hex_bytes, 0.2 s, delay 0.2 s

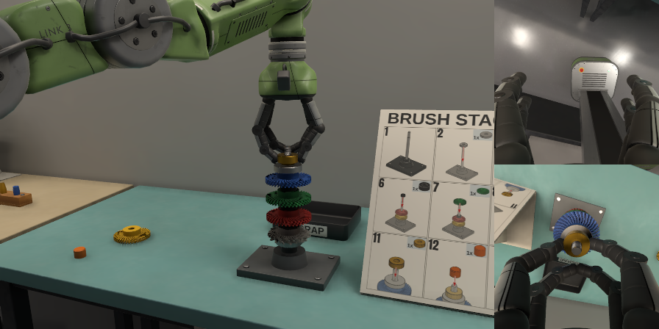R 63 158 755, 0 100 0, -99 0 13, 26, tips 19 -21 146, 18 21 146, -18 6 140, -18 -5 141. L -664 194 652, 0 100 0, 99 0 -11, 126, tips 18 74 147, 18 -74 147, -18 -74 147, -18 74 147. Base. Camera 360, -1 23 97, 100 4 0

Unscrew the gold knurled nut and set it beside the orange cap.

81886D7FF80280327BEA580A80D7F48007E77F38007E47F280081C7F3800800800800800800000800800800800800800800800800800800800800800800
